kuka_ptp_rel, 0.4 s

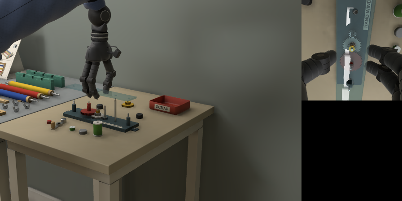R joints 126 29 -118 113 -69 25 -18, 693 -112 115, -1 1 -100, -99 -15 1, 47, tips 0 -35 176, 15 34 178, -15 34 178. Torso joints 548. Base. Camera -244 -1187 506, 72 64 -29, 67 -74 2

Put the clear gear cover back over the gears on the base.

PTP_REL {A1 -0.58, A2 -0.09, A3 -0.19, A4 0.64, A5 0.11, A6 -1.32, A7 0.56}
GRIP(31.6)
